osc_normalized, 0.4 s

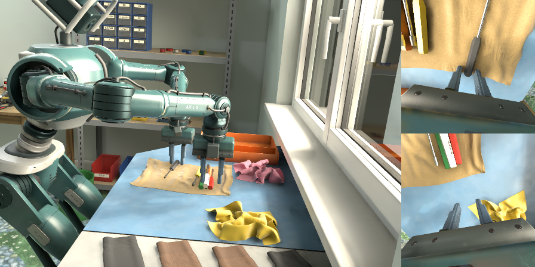R 519 -202 817, 0 1 -100, 100 0 0, 36. L 387 86 755, 1 0 -100, -99 13 -1, 29. Base. Camera 541 -1229 1242, -6 96 -28, 100 7 6

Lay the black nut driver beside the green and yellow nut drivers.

[0.000, 0.000, 0.000, 0.000, 0.000, 0.000, 0.35, 0.000, 0.000, 0.000, 0.000, 0.000, 0.000, 0.74, 0.000, 0.000, 0.000]
